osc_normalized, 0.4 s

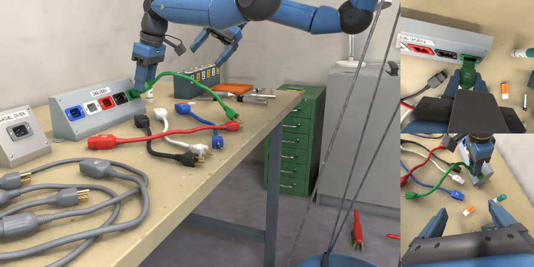R 546 -47 166, 34 64 -69, 92 -7 39, 94. L 642 143 93, 26 4 -96, 13 -99 0, 34. Camera -82 947 291, 52 -79 -31, -84 -55 -1

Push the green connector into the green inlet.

[0.000, 0.000, 0.000, 0.000, 0.000, 0.000, -1.00, 0.033, 0.003, -0.013, -0.010, 0.003, -0.015, 1.00]
